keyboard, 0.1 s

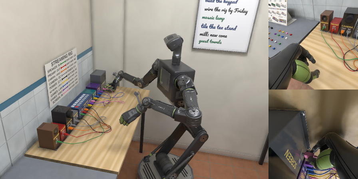R -251 981 2132, -78 6 -62, 6 100 1, 0, tips 15 37 124, 17 57 125, 6 45 63, -10 43 56, -22 41 51. L -37 845 1322, -29 87 39, 81 1 58, 10, tips 15 -29 124, 15 -65 126, 6 -43 74, -10 -40 66, -21 -39 59. Base. Camera 1826, 2 42 91, 100 -4 0

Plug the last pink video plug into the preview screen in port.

R> a1 w1 k1 L> x1
